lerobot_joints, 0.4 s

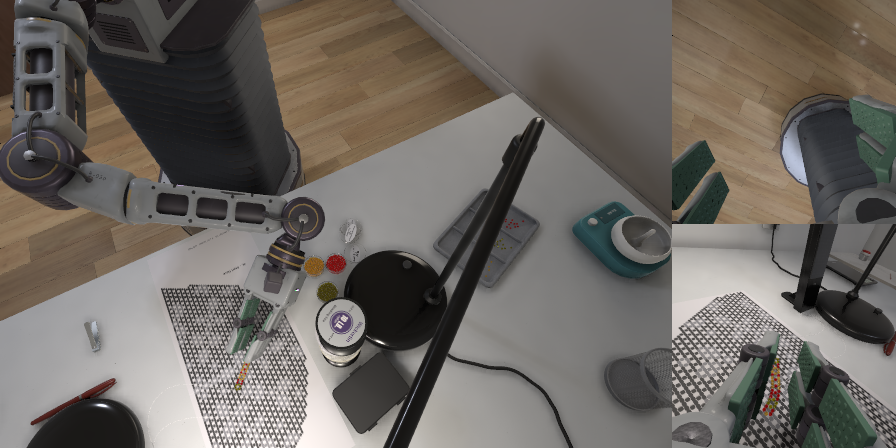R joints 52 65 -65 83 16 -107 -69, 539 -700 64, -15 -90 -41, -99 16 1, 21. L joints 96 48 -79 116 -80 102 -110, 466 141 233, 0 0 -100, 0 -100 0, 112. Torso joints 209. Camera 739 -772 691, -17 47 -87, 96 29 -4
{"right_j1.pos": 52.3, "right_j2.pos": 65.4, "right_j3.pos": -65.0, "right_j4.pos": 82.7, "right_j5.pos": 16.0, "right_j6.pos": -107.0, "right_j7.pos": -69.1, "right_grip.pos": 19, "left_j1.pos": 95.6, "left_j2.pos": 48.1, "left_j3.pos": -78.6, "left_j4.pos": 116.3, "left_j5.pos": -79.7, "left_j6.pos": 102.2, "left_j7.pos": -110.3, "left_grip.pos": 100, "t1.pos": 209.1}

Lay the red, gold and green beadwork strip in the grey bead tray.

{"right_j1.pos": 49.8, "right_j2.pos": 65.6, "right_j3.pos": -68.6, "right_j4.pos": 85.1, "right_j5.pos": 9.4, "right_j6.pos": -105.2, "right_j7.pos": -66.8, "right_grip.pos": 19, "left_j1.pos": 95.6, "left_j2.pos": 48.0, "left_j3.pos": -78.6, "left_j4.pos": 116.3, "left_j5.pos": -79.7, "left_j6.pos": 102.2, "left_j7.pos": -110.2, "left_grip.pos": 100, "t1.pos": 209.1}
